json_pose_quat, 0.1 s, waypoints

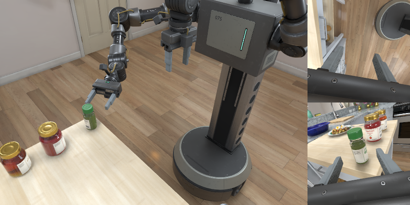R 735 -166 63, 85 50 -14, 51 -86 0, 75. L 528 54 255, 0 1 -100, -100 9 0, 66. Camera 1056 507 644, -53 -57 -63, -74 68 0
{"right": {"position": [0.735, -0.166, 0.063], "rotation": [0.174, -0.729, -0.198, -0.631], "gripper": 0.075}, "left": {"position": [0.528, 0.054, 0.255], "rotation": [0.003, -0.676, 0.737, 0.004], "gripper": 0.066}}

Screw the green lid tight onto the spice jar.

{"right": {"position": [0.699, -0.186, 0.093], "rotation": [0.175, -0.729, -0.199, -0.631]}, "left": {"rotation": [0.004, -0.679, 0.735, 0.003]}}
